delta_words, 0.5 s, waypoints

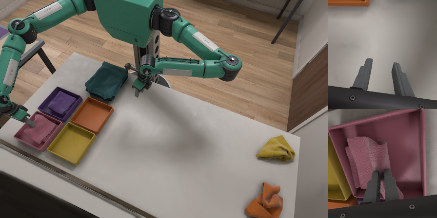R -666 971 452, 26 96 -12, -87 28 39, 8. L -97 866 600, -24 97 -5, 51 17 84, 35. Base. Camera 1049, 3 86 50, 100 -4 0

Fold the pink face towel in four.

R right 21 up 57 near 6 tipaway 3 tipleft 6 close 2 L right 0 tipaway 0 B500499500
